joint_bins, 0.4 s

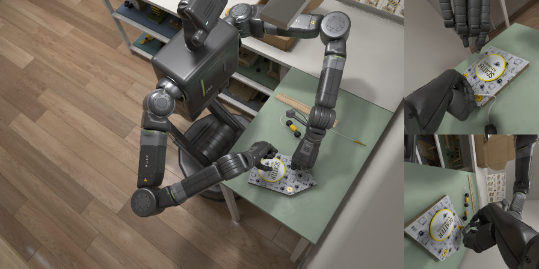R joints 58 54 -50 125 92 -59 -71, 414 -97 121, 55 27 -79, -45 89 0, 22, tips 15 21 124, 15 73 125, 6 43 74, -10 40 66, -21 39 60. L joints 101 25 -111 93 109 -35 -23, 480 -16 43, 1 -1 -100, -17 99 -1, 0, tips 18 -41 104, 20 -50 106, 7 -44 65, -10 -40 58, -21 -40 53. Torso joints 232. Base. Camera 674 -471 1283, -40 23 -89, 73 66 -16

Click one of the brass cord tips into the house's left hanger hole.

128 128 128 129 128 128 129 59 128 128 128 128 128 128 128 128 128 128 128 128 128 128 128 141 136 133 133 142 116 122 8 125 151 140 123 104 140 128 128 134 128 128 132 128 129 132 128 128 128 128
